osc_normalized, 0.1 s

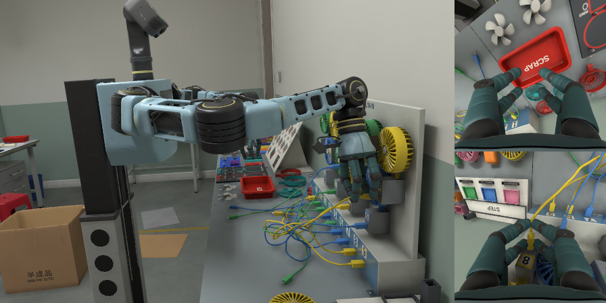R 576 -347 1016, 6 -29 -95, -4 95 -29, 0, tips 19 -5 131, 19 7 132, -19 11 130, -19 -10 130. L 375 320 964, 0 0 -100, 48 88 0, 26, tips 18 21 131, 19 -21 131, -19 -21 131, -19 21 131. Base. Camera 305 -1063 1288, -2 98 -22, 100 0 -7

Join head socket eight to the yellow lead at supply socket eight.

[0.003, 0.000, 0.001, 0.000, 0.000, 0.000, 1.00, 0.000, 0.000, 0.000, 0.000, 0.000, 0.000, 0.000, 0.000, 0.000, 0.000, 0.000, 0.000, 0.000, 0.000, 0.000, 0.000, 0.000, 0.000, 0.54, 0.000, 0.000, 0.000, 0.000, 0.000, 0.000, 0.000, 0.000, 0.000, 0.000, 0.000, 0.000, 0.000, 0.000, 0.000]
